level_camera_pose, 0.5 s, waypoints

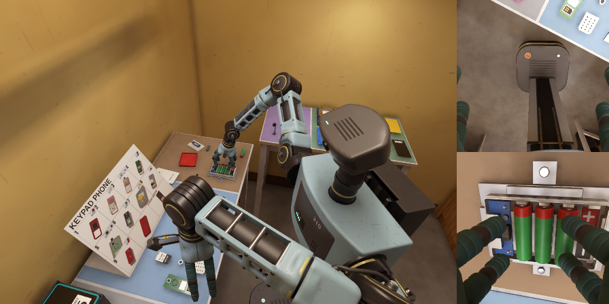R -30 911 944, -20 98 5, 95 21 -23, 43, tips 19 -29 131, 19 30 132, -19 31 132, -19 -29 131. L -66 572 272, 0 100 0, -21 0 98, 112, tips 19 66 131, 19 -66 131, -19 -66 131, -19 66 131. Base. Camera 965, 0 66 75, 100 0 0
R493728486480598505595521477043t500500500i500500500m500500500r500500500 L483643318500600500479500598112t500500500i500500500m500500500r500500500 B500500500

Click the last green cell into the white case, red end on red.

R517726515499600500598501482042t500499500i500499499m500499499 L484643318500600500479500598112
